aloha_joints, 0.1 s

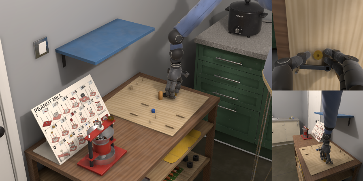R joints 79 78 -122 100 -48 -9 52, 509 -658 830, 1 0 -100, 54 84 0, 43, tips 0 -34 176, 15 31 178, -15 32 178. Torso joints 920. Base. Camera 714 1521 2129, 1 -86 -51, -100 0 -1
[1.382, 1.358, -2.128, 1.742, -0.834, -0.163, 0.907, 0.28, 0.000, -0.034, 0.176, 0.015, 0.031, 0.178, -0.015, 0.032, 0.178, 0.920, 0.000, 0.000, 0.000]

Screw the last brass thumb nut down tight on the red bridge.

[1.381, 1.356, -2.129, 1.742, -0.838, -0.168, 0.910, 0.23, 0.000, -0.030, 0.176, 0.015, 0.027, 0.178, -0.015, 0.027, 0.178, 0.919, 0.000, 0.000, 0.000]
